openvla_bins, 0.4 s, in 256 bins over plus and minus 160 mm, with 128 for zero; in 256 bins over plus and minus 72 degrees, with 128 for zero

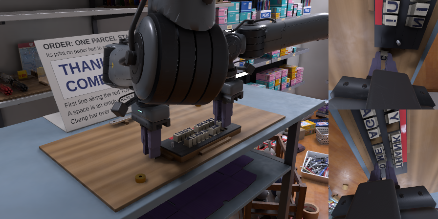R 161 30 839, 7 90 43, -64 -29 71, 15. L -31 100 741, 3 94 34, 58 26 -77, 15. Base. Camera 1177, -3 -94 -34

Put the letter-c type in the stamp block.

128 132 127 129 129 128 0 128 128 128 128 128 128 0 128 128 128
